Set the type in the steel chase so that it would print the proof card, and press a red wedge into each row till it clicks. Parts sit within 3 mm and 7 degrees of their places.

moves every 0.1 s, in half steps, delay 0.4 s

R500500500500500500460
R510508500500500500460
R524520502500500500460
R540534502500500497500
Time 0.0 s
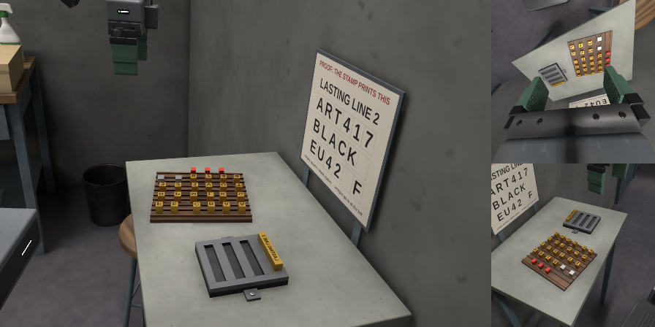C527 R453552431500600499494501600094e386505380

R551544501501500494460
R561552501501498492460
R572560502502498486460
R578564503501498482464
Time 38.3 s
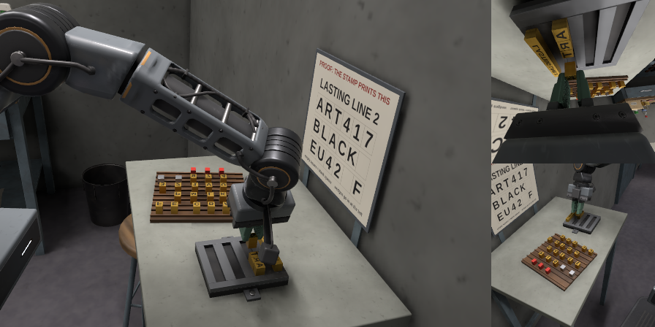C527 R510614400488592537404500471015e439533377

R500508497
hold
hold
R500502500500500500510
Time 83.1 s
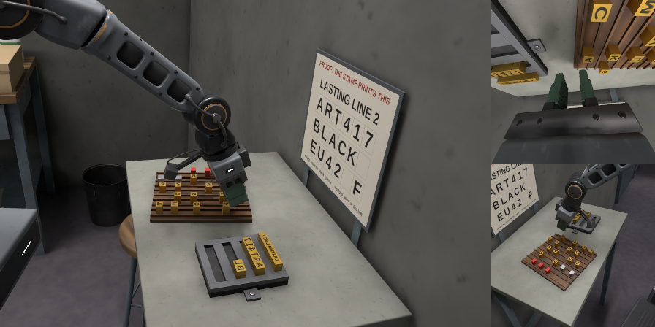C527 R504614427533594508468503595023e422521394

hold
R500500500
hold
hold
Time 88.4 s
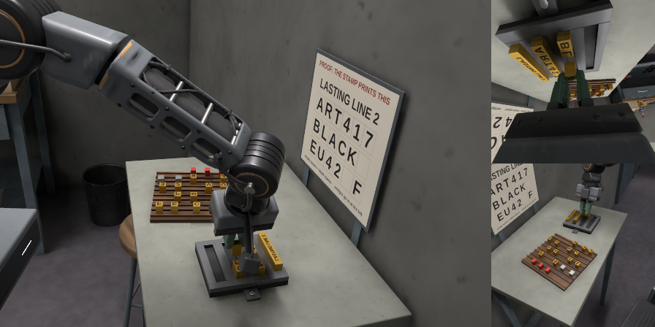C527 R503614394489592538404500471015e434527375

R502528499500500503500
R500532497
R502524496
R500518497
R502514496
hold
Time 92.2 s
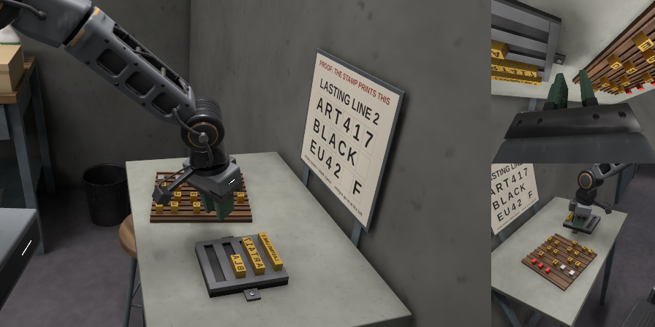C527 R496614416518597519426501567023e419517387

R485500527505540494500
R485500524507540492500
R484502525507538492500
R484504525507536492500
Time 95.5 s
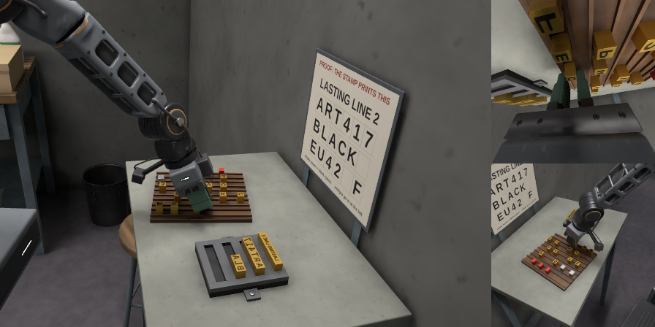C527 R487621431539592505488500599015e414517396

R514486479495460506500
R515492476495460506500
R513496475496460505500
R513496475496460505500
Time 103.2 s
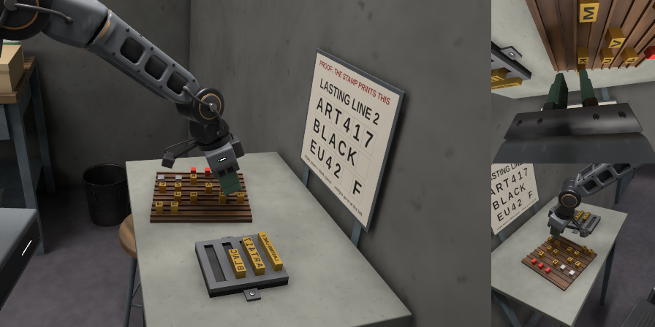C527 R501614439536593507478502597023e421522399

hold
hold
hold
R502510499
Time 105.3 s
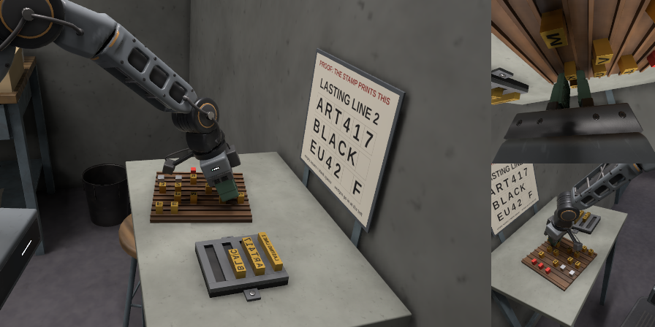C527 R501621442539592505488500599015e423525403

R500484500
R500468500498498501500
R500462500498484504500
R500466497496470508500
R502472486495462509500
R501478479493460508500
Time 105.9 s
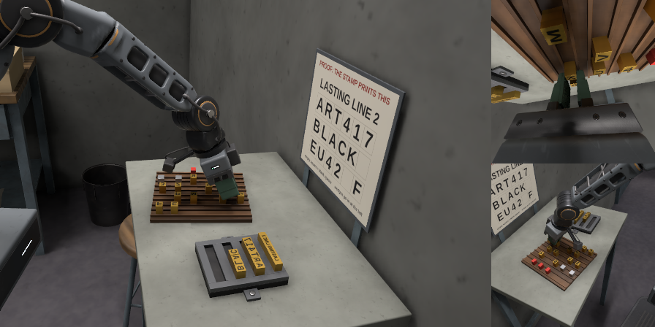C527 R501619442539592505488500599015e423525403

R504488472495460506500
R502492470495462506500
R503496468495460506500
R501496469496460505500
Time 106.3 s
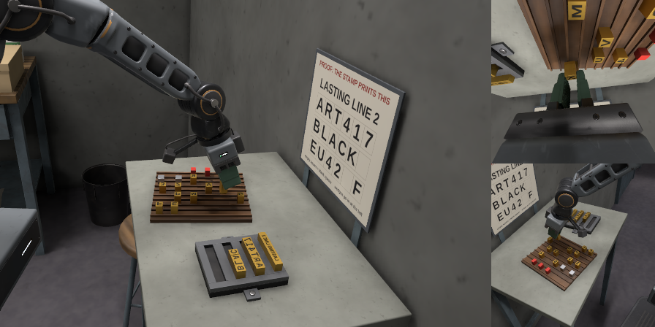C527 R501612441533594509467502594015e421522400

R501500469499460506500
R502500466499460506500
R500500464498460504500
R500500467500460503500
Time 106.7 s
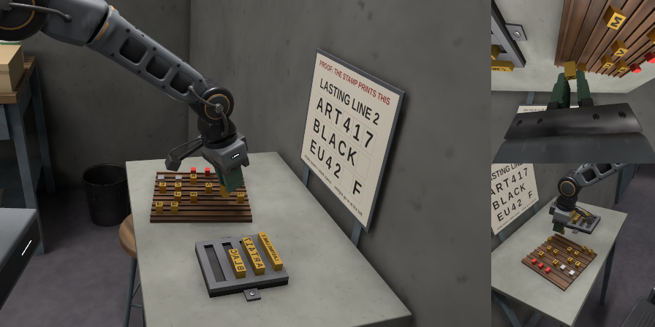C527 R501611434524596515441503581015e422521396

R499500466502460503500
R500500464502460503500
R500498464503460500500
R499498466503460500500
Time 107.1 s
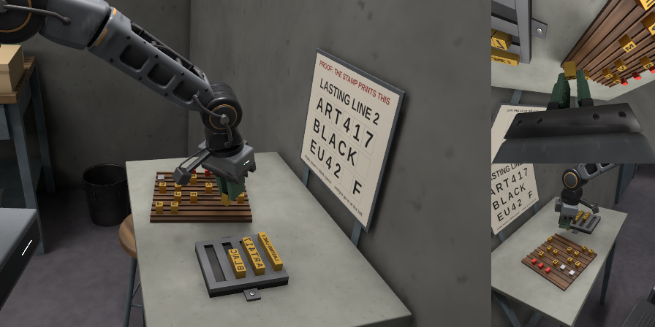C527 R501611427516597520420501560015e424521392

R498500464504460502500
R499500463506460501500
R499500463507460500500
R499500463507460500500
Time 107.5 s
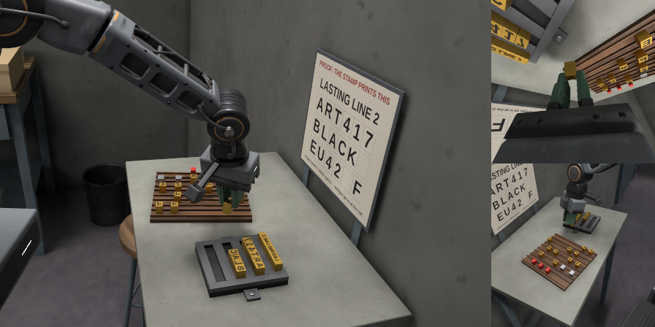C527 R501611420508596526406498535015e425522388

R499500463509460498500
R498500461509460498500
R498502461510462497500
R499506463510464497500
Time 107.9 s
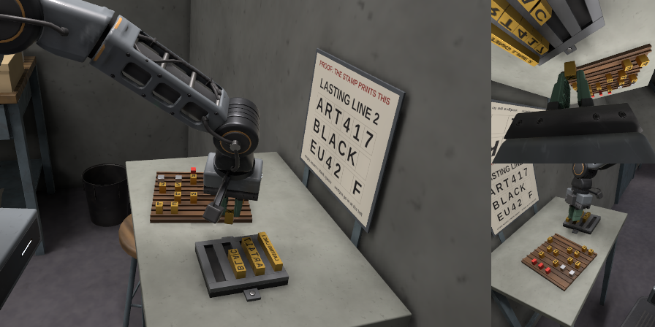C527 R501611413500595531400497509015e428523384

R501512472506478498500
R502514483502492499500
R501512494
hold
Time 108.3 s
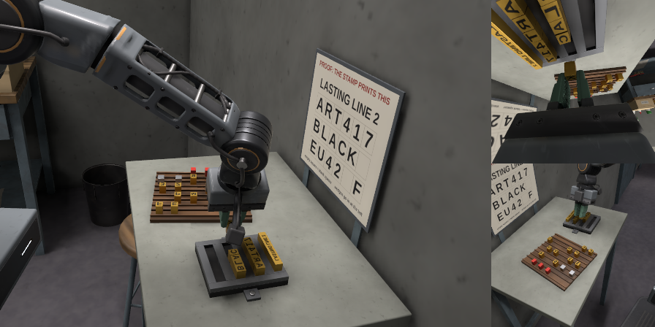C527 R500611404490593537403499477015e430525380

R500500500
hold
hold
R499514498
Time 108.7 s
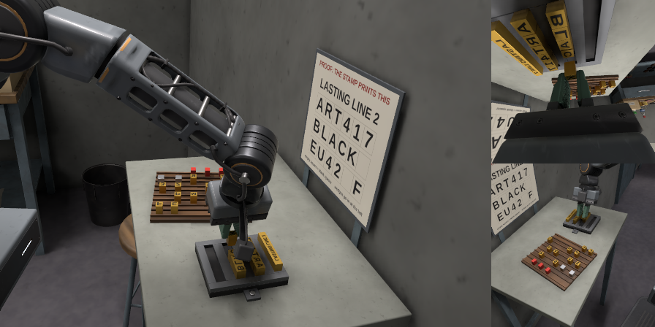C527 R501614401489592538404500470015e432526378

R499528498498500501500
R502530499
R503524498
R502518496
R500514497
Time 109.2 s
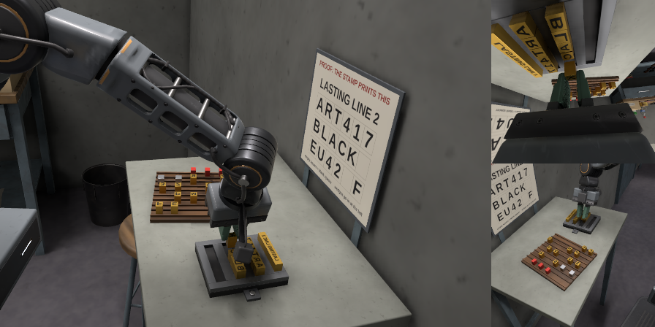C527 R501615401489592537404500471015e433527378

R499508498
hold
hold
R500502500501500502510
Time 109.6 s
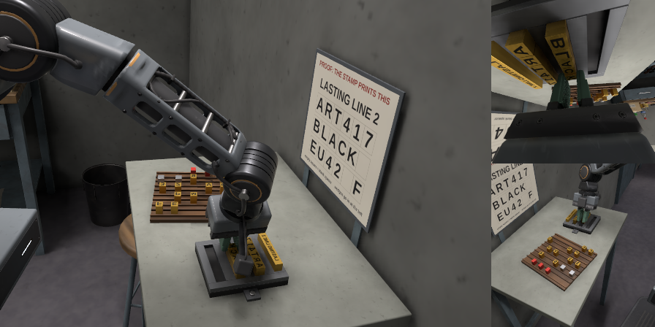C527 R501620400488592537404499471015e435529378

R500502500501500502508
hold
hold
hold
hold
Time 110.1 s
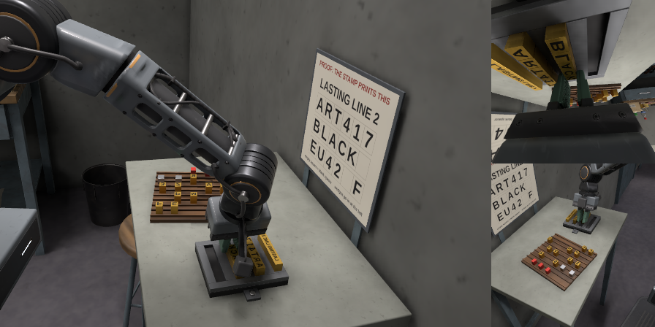C527 R501621400488592537404499471015e435529378

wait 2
R497480502
R495462509499502498500
R491464525496516501500
R486478538491530502500
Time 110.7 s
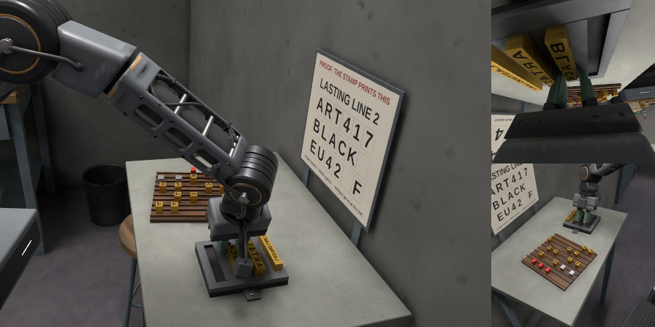C527 R501621400488592538404499471023e436530377

R483488546490536503500
R481494547490538503500
R481498547491540502500
R482500549493540500500
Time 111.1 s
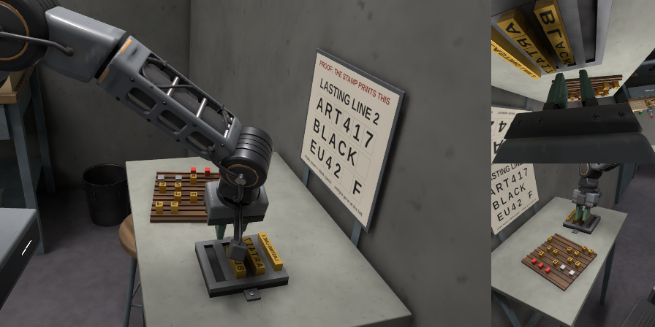C527 R500615404490593536402498478023e432526379

R482500549493540500500
R481500547493538500500
R480500546494540499500
R481500545497540500500
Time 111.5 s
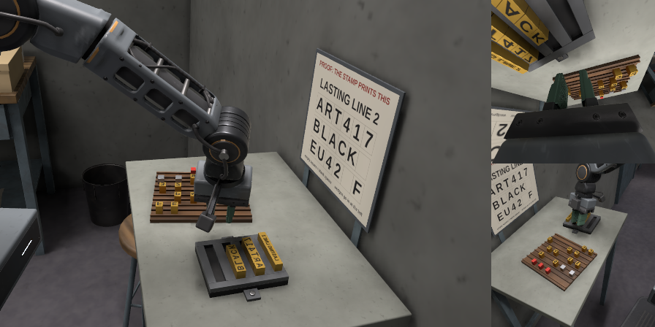C527 R496614414499595531400497507023e426522383

R481500545497540500500
R481500545498540497500
R480500546498540497500
R480500543500540497500
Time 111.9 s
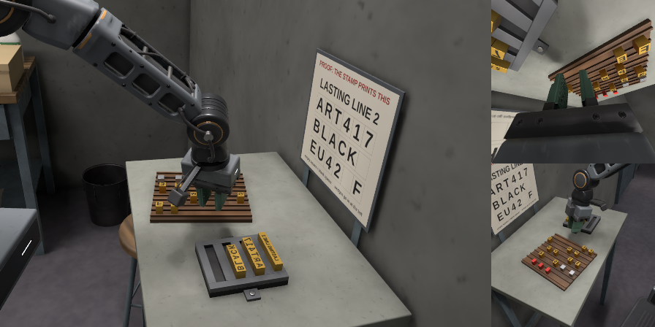C527 R492614424508597525406498535023e421519388

R480498543500540497500
R480498543500540497500
R479500544502540496500
R477500543502540493500
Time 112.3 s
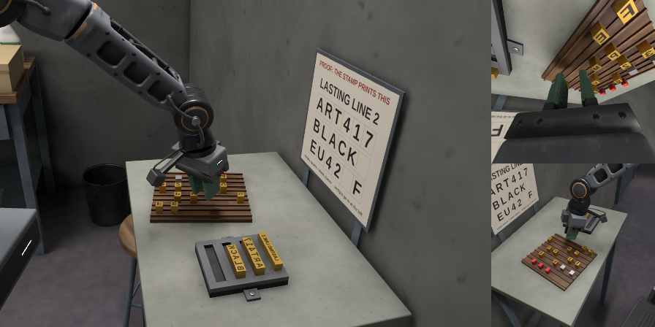C527 R488614433516597520421501561023e417517393

R479498541502540493500
R479498541505540494500
R479500541505540494500
R476500541507540492500
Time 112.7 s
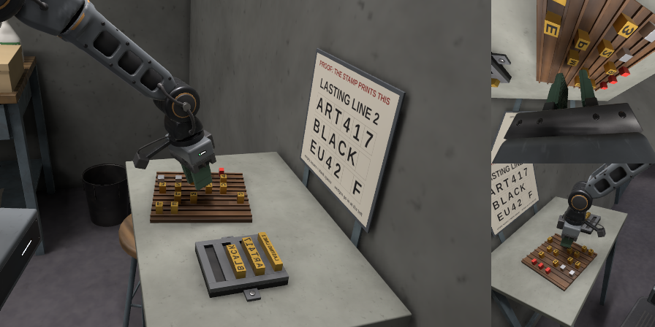C527 R484614441523596515439502579023e414517397

R476502541507540492500
R476506538507538492500
R483510531505524494500
R489514519
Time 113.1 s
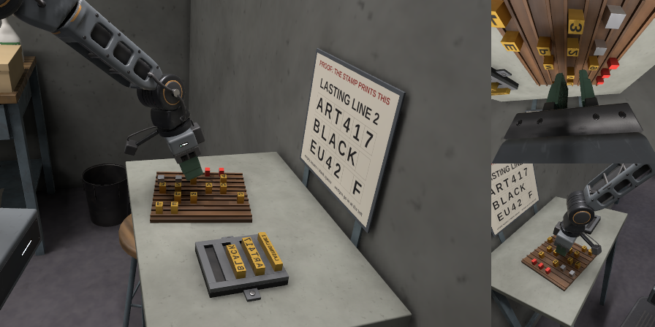C527 R479614451533594509467503594023e411517402

hold
R500504500
hold
hold
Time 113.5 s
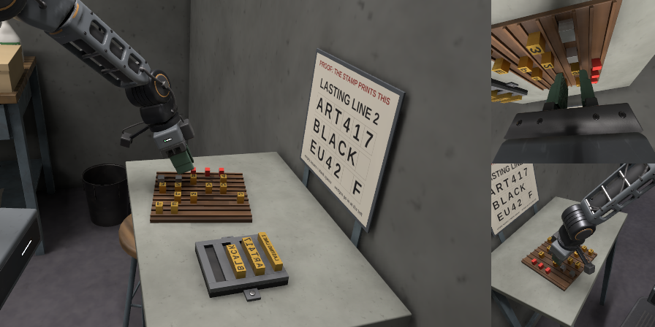C527 R475615459539592505488500599023e409518407

R500500500
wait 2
R500512500
R498524501
R498526501
R500520500
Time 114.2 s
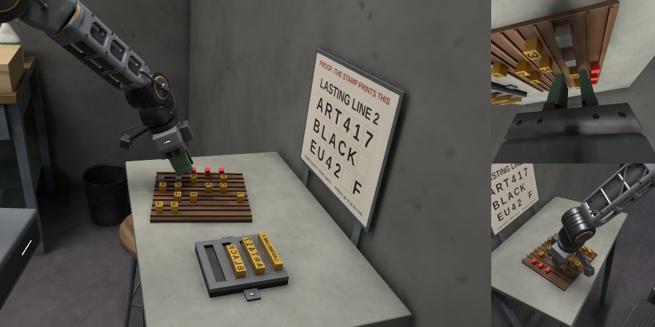C527 R474616459539592505488500599023e409519408

R500510500
hold
R500500500
hold
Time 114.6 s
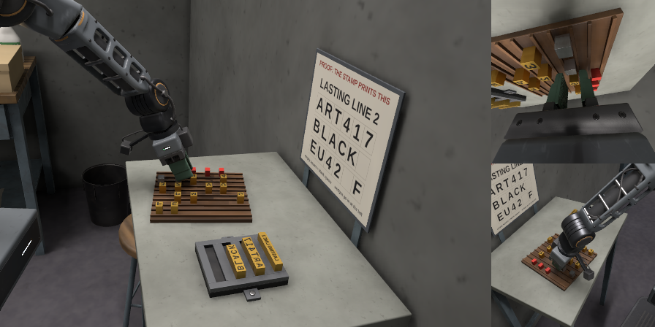C527 R474620459539592505488500599023e410520409

R502500499500500500477
hold
R500500500
hold
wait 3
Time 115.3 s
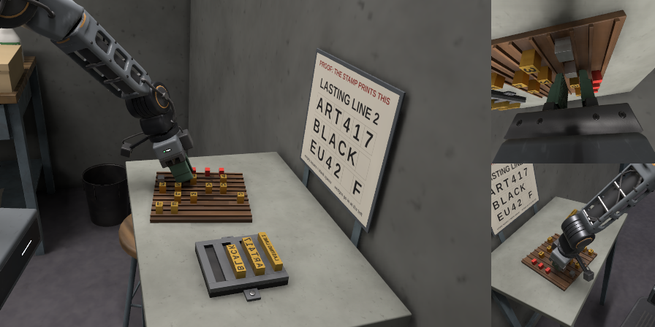C527 R474621459539592505488500599023e411521410

hold
R500482500
R500464497500498503500
R504454492498484504500
R511460484495470506500
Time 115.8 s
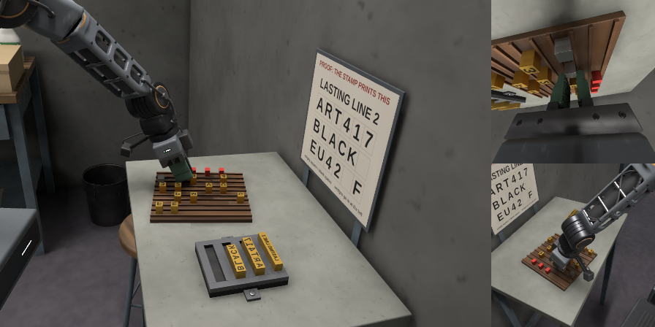C527 R474621459539592505488500599015e411521410

R516472475493462508500
R520484464493460508500
R522492460493460508500
R524498459495460506500
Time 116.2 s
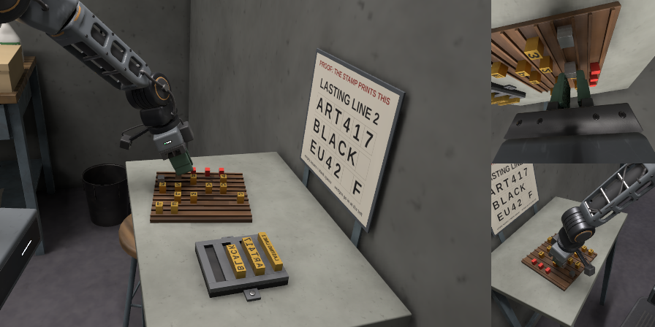C527 R475615459538592506483500599015e409518407

R524500459496460505500
R523500457496460505500
R520500457496460505500
R520500457499460506500
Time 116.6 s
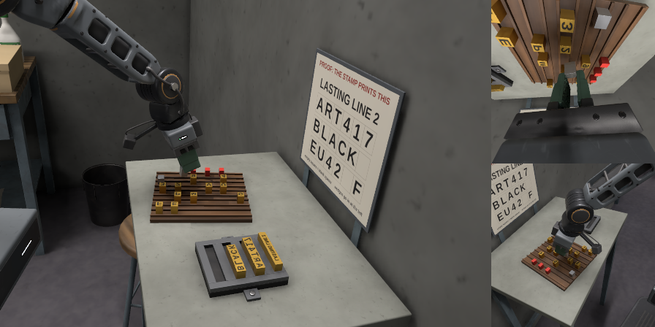C527 R478611453531595511460503591015e410516401

R521500456501460504500
R521500456500460503500
R520502457501460502500
R520502457501460502500
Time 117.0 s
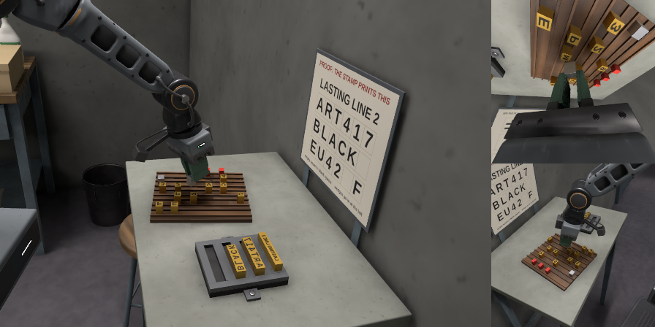C527 R483611443521596516432502574015e413516397

R520500454503458500500
R520498454504458502500
R517500454504460502500
R519500453504460499500
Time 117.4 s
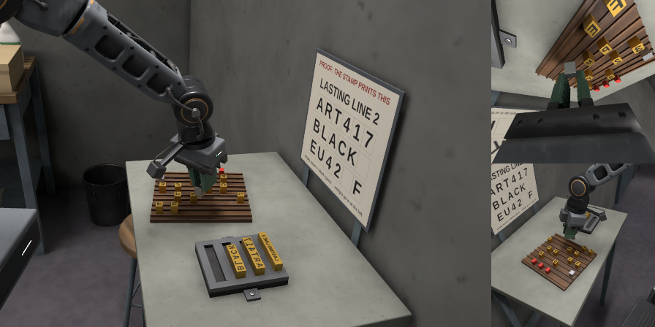C527 R487611434513597522414500551015e417517392

R519500453506460498500
R519498453507462500500
R519500453507462500500
R519500453509460498500
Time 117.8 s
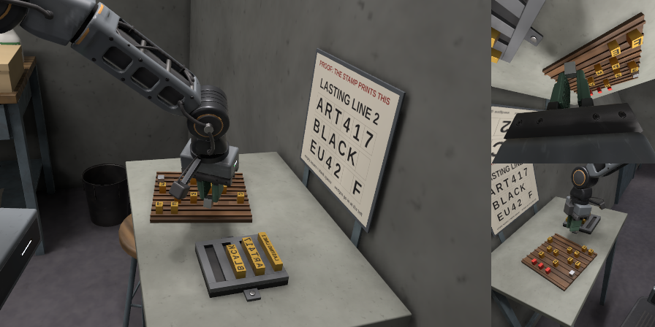C527 R491611425505596527404497527015e421519388

R519504453510460497500
R517508454510464497500
R513514467506478498500
R508516481
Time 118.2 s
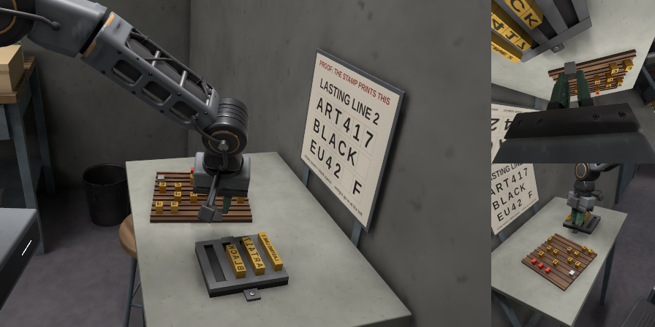C527 R496611414496594533400497495015e426521384

R505510494
hold
R500500500500500500500
hold
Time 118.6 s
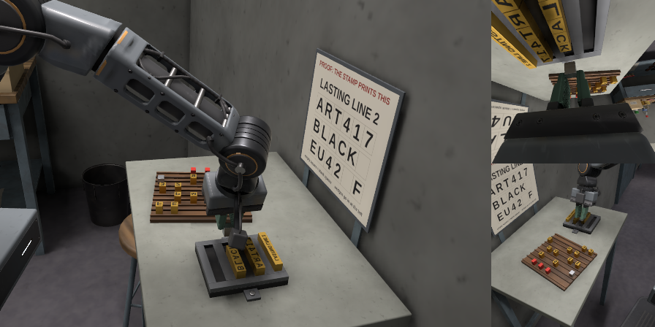C527 R499613405489592537404500471015e431525379

hold
R500514500
R500526500
R500530500
R500524497
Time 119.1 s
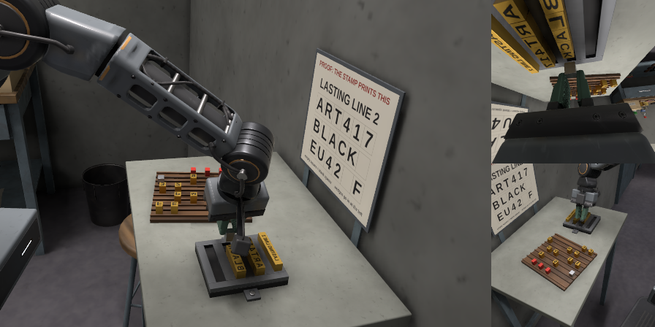C527 R500614404489592537404500470015e432526379

R500518497
R502514496
R502508499
hold
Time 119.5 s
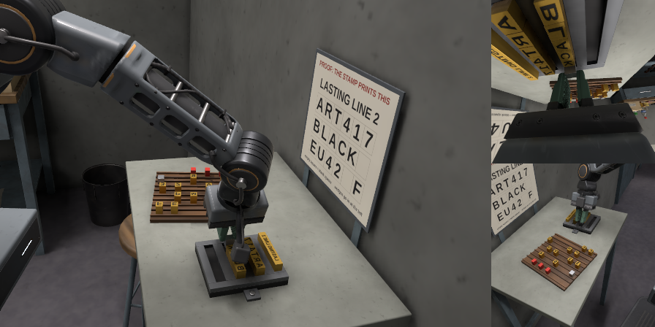C527 R500618404488592537404500471015e434528379

hold
R500504500500500500510
R500504500500500500508
hold
